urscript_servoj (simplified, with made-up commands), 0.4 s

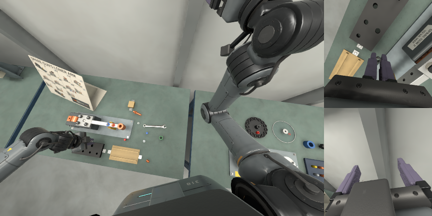R joints 44 5 -5 136 7 -98 -1, 538 -240 669, 99 0 -14, 0 -100 0, 94. L joints 74 82 -104 118 -64 -16 36, 313 420 119, 0 0 -100, 100 7 0, 12. Torso joints 578. Base. Camera 211 -11 822, 30 -7 -95, -21 -98 0
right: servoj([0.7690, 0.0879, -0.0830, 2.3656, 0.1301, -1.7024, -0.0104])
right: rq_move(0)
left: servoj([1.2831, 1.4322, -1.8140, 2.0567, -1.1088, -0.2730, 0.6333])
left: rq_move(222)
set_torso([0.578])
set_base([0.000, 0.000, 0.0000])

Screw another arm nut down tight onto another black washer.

right: servoj([0.7671, 0.0875, -0.0829, 2.3661, 0.1303, -1.7011, -0.0109])
left: servoj([1.3887, 1.3776, -1.8096, 1.9780, -1.1942, -0.1945, 1.3809])
left: rq_move(254)
set_base([0.000, 0.000, -0.0003])
